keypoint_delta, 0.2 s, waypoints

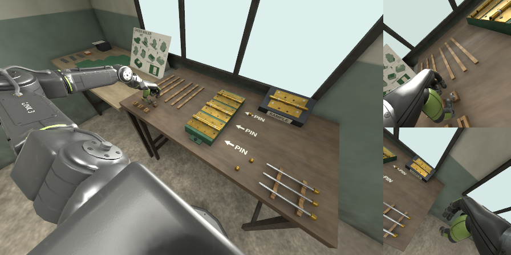R 477 200 32, 0 100 0, 60 0 80, 22, tips 15 28 124, 23 65 125, 6 65 125, -10 40 66, -21 39 59. L -212 454 584, 0 100 1, -59 1 -81, 16, tips 17 -25 106, 17 -69 108, 7 -43 74, -10 -41 66, -21 -39 59. Base. Head 37 50. Camera 1319, 0 77 64, 100 0 0

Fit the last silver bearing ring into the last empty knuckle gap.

R500500500503500503497500496t500500500i500500500r500500500l501500500 L501500500499500496505500504t499501500i500500500m500500499r500500499l499500500 B500500500
